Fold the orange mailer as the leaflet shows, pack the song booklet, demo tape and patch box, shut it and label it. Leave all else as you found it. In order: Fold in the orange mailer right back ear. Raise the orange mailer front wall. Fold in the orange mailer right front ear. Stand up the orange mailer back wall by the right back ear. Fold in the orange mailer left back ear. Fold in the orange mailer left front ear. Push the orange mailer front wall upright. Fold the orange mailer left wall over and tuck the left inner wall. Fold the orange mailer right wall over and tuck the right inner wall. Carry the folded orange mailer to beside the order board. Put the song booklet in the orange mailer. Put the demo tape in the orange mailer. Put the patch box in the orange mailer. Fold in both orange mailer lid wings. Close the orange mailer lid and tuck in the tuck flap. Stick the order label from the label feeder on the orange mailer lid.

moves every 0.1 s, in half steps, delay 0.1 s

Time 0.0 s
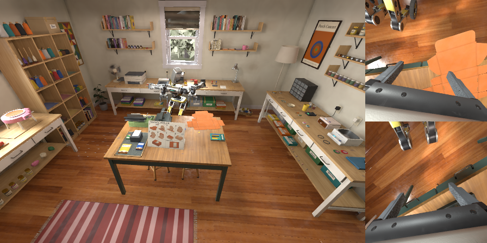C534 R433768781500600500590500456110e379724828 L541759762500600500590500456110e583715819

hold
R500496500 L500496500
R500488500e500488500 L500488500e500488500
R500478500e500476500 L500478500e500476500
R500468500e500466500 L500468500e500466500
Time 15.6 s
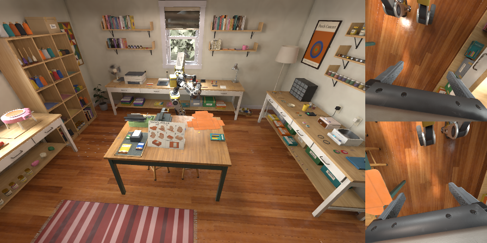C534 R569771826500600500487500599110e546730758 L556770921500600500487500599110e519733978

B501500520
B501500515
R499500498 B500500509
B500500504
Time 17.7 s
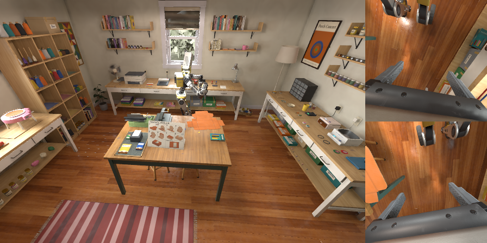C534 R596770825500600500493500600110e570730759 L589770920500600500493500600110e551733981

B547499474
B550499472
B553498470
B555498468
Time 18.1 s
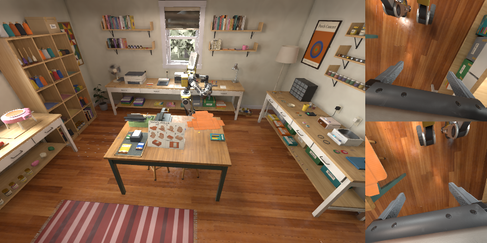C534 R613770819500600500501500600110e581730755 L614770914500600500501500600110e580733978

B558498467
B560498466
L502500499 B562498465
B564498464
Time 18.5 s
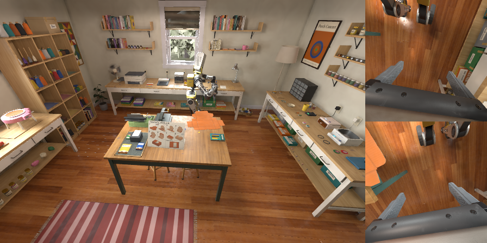C534 R633771809500600500511500599110e595730749 L644770904500600500511500599110e616733971

B566498463
B568498462
B570498461
B571497460
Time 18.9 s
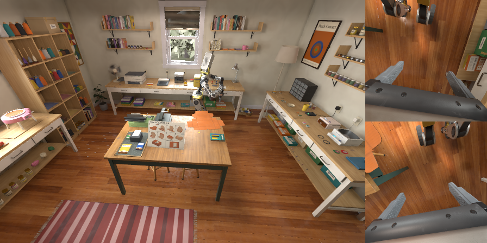C534 R655771796500600500522500598110e610730741 L676770889500600500522500597110e655733959

B572497459
B573497458
B575497458
B575497458
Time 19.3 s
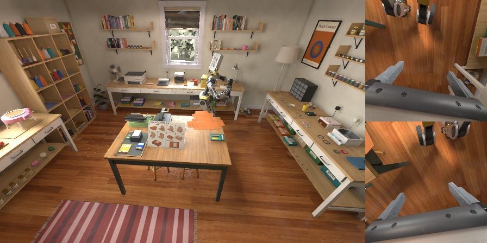C534 R677771779500600500534500594110e625730730 L710770868500600500534500594110e697733941

B576497457
B576497457
B577497457
B577497457
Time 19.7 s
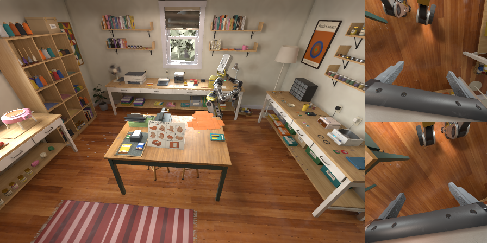C534 R697771758500600500546500589110e639730717 L741770843500600500546500589110e738733916

B577497456
B576497456
B576497457
B575497458
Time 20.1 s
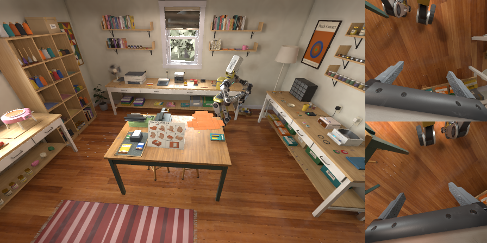C534 R715771735500600500557500582110e652730702 L770770813500600500558500582110e776733886

B575497458
B574497458
B573497458
B572498459
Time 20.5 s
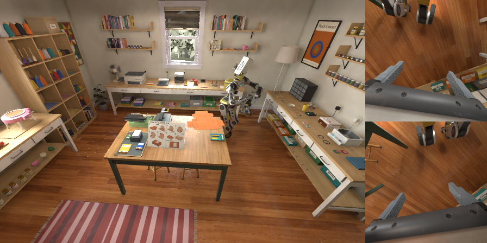C534 R729771710500600500567500574110e662730685 L793770781500600500567500574110e809733852

B570498460
B569498462
B567497462
B565497463
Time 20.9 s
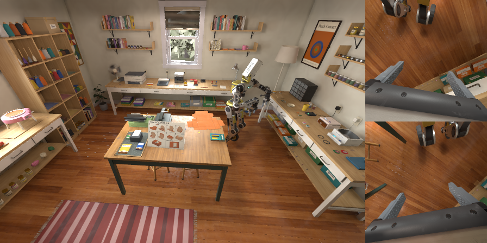C534 R739771686500600500576500565110e670730669 L812770748500600500576500565110e836733817

B563498464
B562499465
B560498467
B557498468
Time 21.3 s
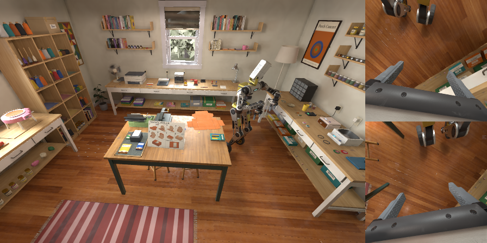C534 R746771663500600500582500557110e675730653 L824770717500600500582500557110e857733782

B554498469
B552499470
B549499473
B546499474
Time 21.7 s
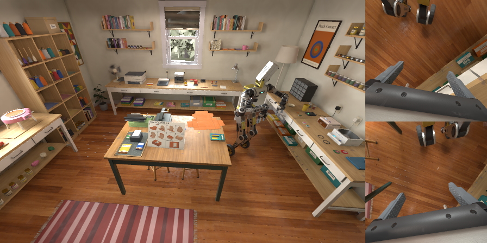C534 R749771643500600500587500549110e678730639 L833770689500600500587500549110e871733750

B543499476
B540499477
B537499479
B534500481
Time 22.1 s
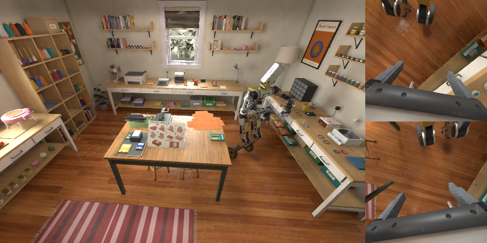C534 R751771627500600500590500543110e680730628 L837770667500600500591500542110e880733724

B531500483
L501500502 B528500484
B524499486
B521500488
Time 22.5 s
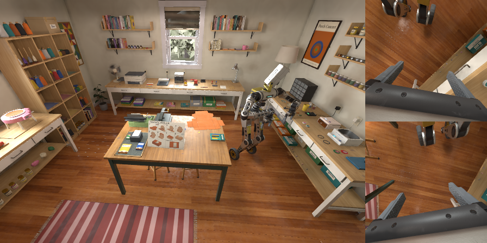C534 R751771615500600500593500538110e681730620 L840770651500600500593500538110e886733705

B517500490
B514500492
B510500495
B506500497
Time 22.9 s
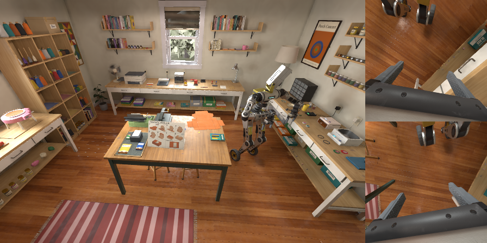C534 R751771609500600500594500535110e681730615 L841770643500600500594500535110e888733694

hold
hold
hold
B501500498
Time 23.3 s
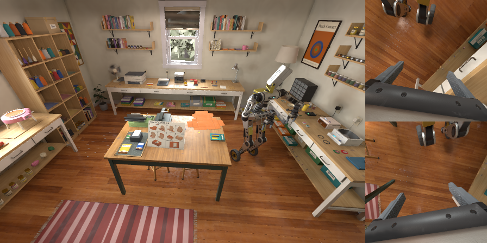C534 R751771608500600500594500535110e681730614 L841770642500600500594500535110e889733692

B502500494
B504500489
B506500485
B507500480
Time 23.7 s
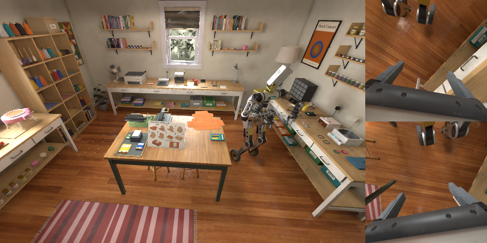C534 R750771608500600500594500533110e680730615 L840770639500600500595500533110e889733689

B508500475
B509500471
B511499467
L499500498 B513499462
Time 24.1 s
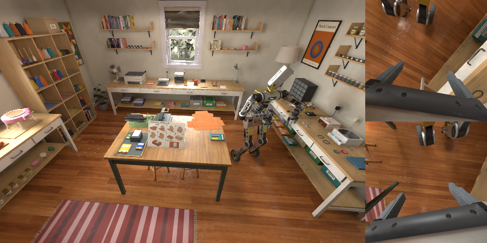C534 R744771606500600500597500525110e675730618 L836770630500600500597500525110e889733677

B514500457
R498500501 B515500453
B517499450
B518499446
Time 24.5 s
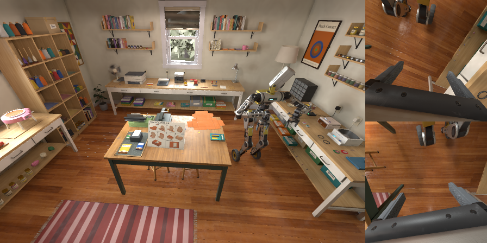C534 R733770604500600500599500512110e667730625 L828770615500600500599500512110e887733656

B519499442
B520499438
B522499435
B523498432
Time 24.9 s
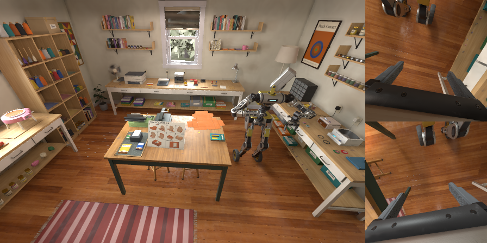C534 R718770604500600500600500494110e657730636 L813770598500600500600500494110e879733629

B523498429
L498500501 B524498426
R498500501 B525499424
B526498422
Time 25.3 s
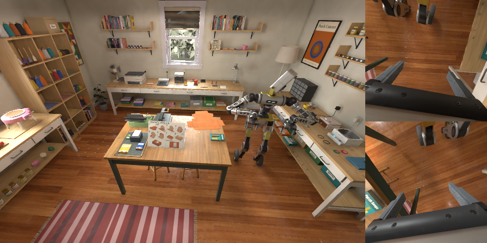C534 R701770607500600500596500473110e648730651 L792770580500600500596500473110e864734597

B526498420
B527498418
B527498417
B528498415
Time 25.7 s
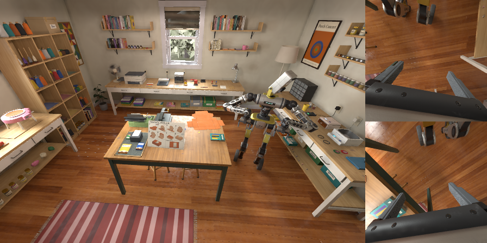C534 R682770615500600500587500450110e642730670 L765770567500600500587500450110e838734565

B528498414
B529498413
B529498413
B529497413
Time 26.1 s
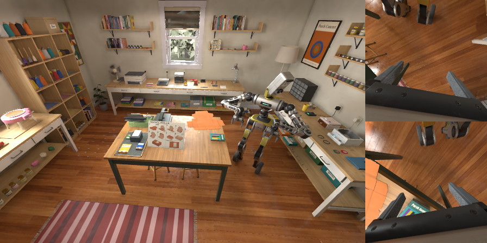C534 R666771627500600500571500430110e641730691 L733770560500600500571500429110e804734540

B528497413
B528498413
B528498414
B528498415
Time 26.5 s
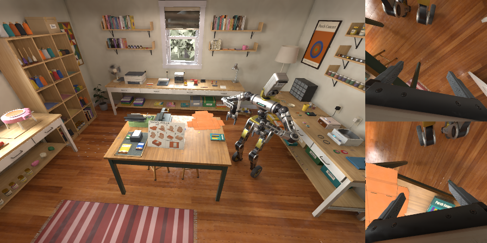C534 R653771645500600500550500413110e646730713 L700770562500600500550500413110e763734524

B528498416
B527498417
B527498419
B526498421
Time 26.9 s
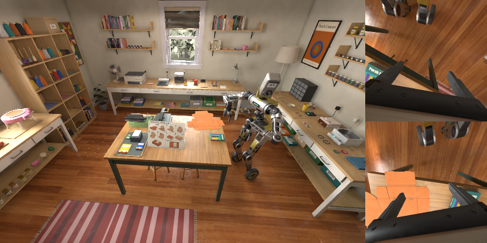C534 R645771664500600500527500404110e655730731 L670770571500600500527500404110e721734519

B525498423
B525498425
B524499427
B523499430
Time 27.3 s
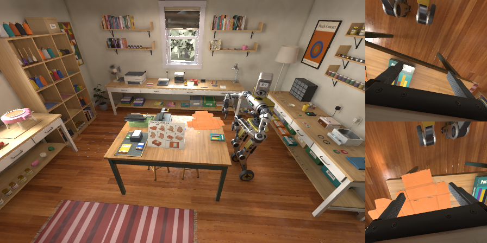C534 R642771682500600500504500400110e668730746 L645770587500600500504500400110e682734524

B522499434
B521498437
B519499440
B518499444
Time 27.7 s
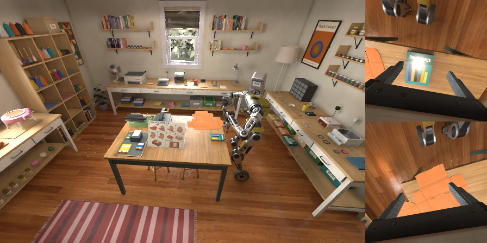C534 R644771700500600500482500402110e685730758 L626770606500600500482500402110e644734539

B517499448
R499500498 B516499451
L500500500 B515500455
B514500460
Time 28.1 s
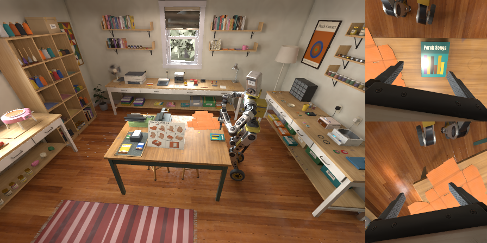C534 R646771711500600500469500405110e694730762 L616770620500600500469500405110e628734549

B512500464
B510499468
B509499473
B507500478
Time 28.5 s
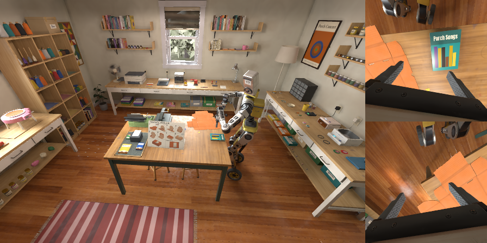C534 R650771719500600500459500409110e702730764 L610770632500600500459500409110e613734561

B506500482
R499500498 L501500497 B504500487
B503500492
hold
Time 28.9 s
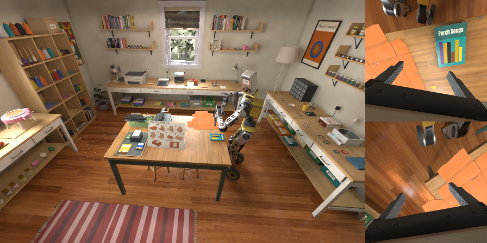C534 R651771722500600500455500411110e707730765 L608770637500600500454500411110e607733567

hold
hold
hold
hold
R472524490500528500494 L476508536505500502494e485492522
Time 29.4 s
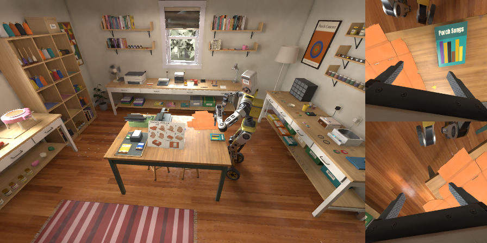C534 R651771722500600500454500411110e707730765 L608770637500600500454500411110e606733567

R442548481500556500500 L453516573512498503500e478498544
R430560480500568500494 L440518589515498504494e481510556
R435562480500570500500 L442518588516498506500e486514558
R445566482501568502494 L442516588516498506494
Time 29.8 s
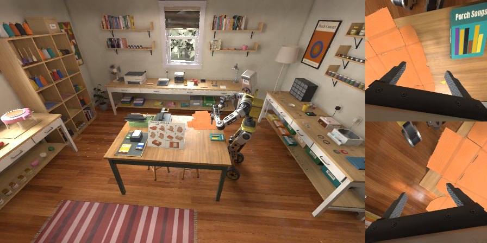C534 R640781718500600500424500436099e699737760 L598774652497600508455506411098e603734575

R457574486501568502500 L442518588516498506500
R475578493500564500494 L442518588516498506494
R490572498500556500500 L442518588514498507500
R498548501501536502494 L442518588514498507494e502516566
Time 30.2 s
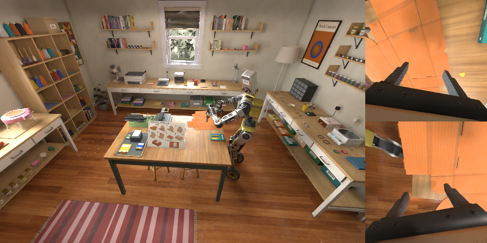C534 R632796716501600500402501479087e694747752 L586778671493598518456514411086e600737589

R500524500501518502500 L442518588516498506500
R500510500501508502494 L443518585516498506494
R500504500 L441516586517498508500
R500502500500500500494 L442518588516498506494
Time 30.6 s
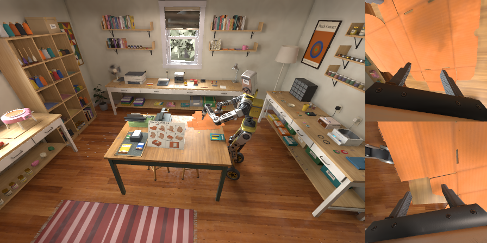C534 R632802716500600501400500493075e695750750 L573782689489595528457521412074e601738604

L444522587516498506500
R500500500500500500494 L446534582516498506494
L452548571516498506500
R500500500498500501494 L471564543514498507494
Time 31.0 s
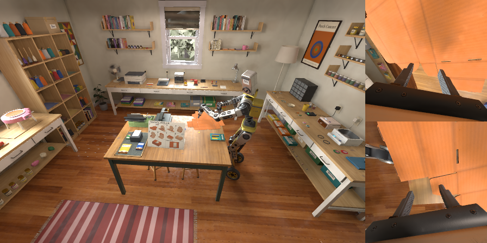C534 R632802716500600501400500493063e695750750 L561788707485591538457529415062e603737621

L488570518511498506500
R500500500500500500494 L495554504509498505494
L498528501
R500500500500500500494 L501510502503500501494
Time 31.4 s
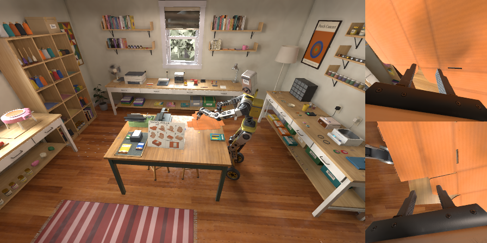C534 R632802716500600500400500493051e696750750 L558800711481588545457533416050e608740628

L500506500
R500500500500500500494 L500504500502500499494
hold
R500500500500500500494 L500500500500500500494
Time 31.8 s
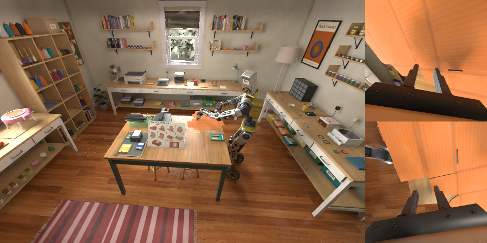C534 R632802716500600500400500493039e695750750 L559801711482587546457535417038e609740628

hold
R500500500500500500494 L500498500500500500494
hold
R500500500500500500494 L500500500500500500494
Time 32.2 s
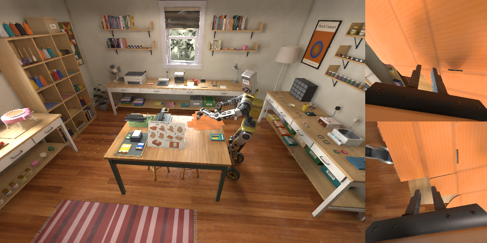C534 R632802716500600500400500493027e695750750 L559801711482587546457534417026e609740628

R500502500 L500508500
R501506502500500500494 L500526500500500500494
R502514504 L500536500
R500524504500500500494 L500524500500498500495
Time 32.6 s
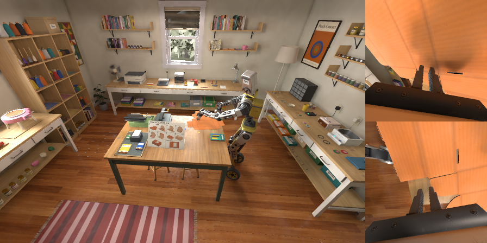C534 R632803716500600500400500492015e696750750 L558804711482587546457535417014e609741629

R494528502
R482518499500500500497 L502518499497500499497
R475506498
R478506499
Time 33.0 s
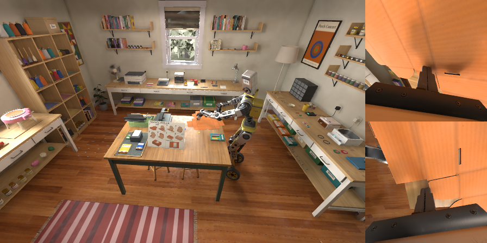C534 R630806716500600500400500493001e695751748 L558805711481587545457534416000e610741630

hold
R492506501
R494506501 L504514500
R494506501500500500497
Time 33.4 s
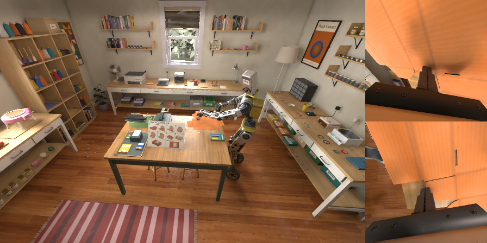C534 R629806716500600500400500492001e693751748 L558805711481587545457534416000e610740630

hold
hold
R498498501500500504500
R498490501499500507500
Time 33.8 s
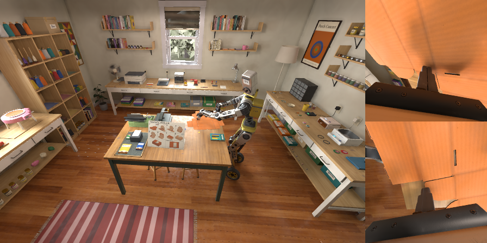C534 R628806716500600500400500492000e693751747 L558805711481587545457534416000e610741630

R496476502498500512500
R493466499500500515500e513488516
R487466499498502516500
R480468500498500516500
